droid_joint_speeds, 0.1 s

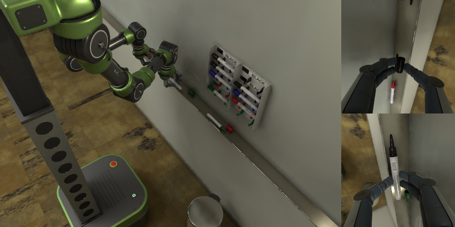R joints -28 21 68 6 -100 29, 573 23 36, 47 0 -89, 89 0 47, 11, tips 0 -18 145, 12 10 147, -12 10 147. L joints 1 2 96 0 -100 0, 561 226 64, 61 1 -79, -79 0 -61, 13, tips 0 19 144, 12 -10 146, -12 -11 147. Torso joints 706. Base. Camera -117 -976 1153, 36 56 -75, 83 -56 -2

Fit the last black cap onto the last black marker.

[0.04, -0.68, 1.14, 0.17, 0.42, 0.28, 1.00, 0.000, 0.000, 0.000, 0.000, 0.000, 0.000, 0.000, 0.000, 0.000, -0.44, -0.41, 0.59, -0.62, 0.44, -0.69, 1.00, 0.000, 0.000, 0.000, 0.000, 0.000, 0.000, 0.000, 0.000, 0.000, 0.000, 0.000, 0.000, 0.00]
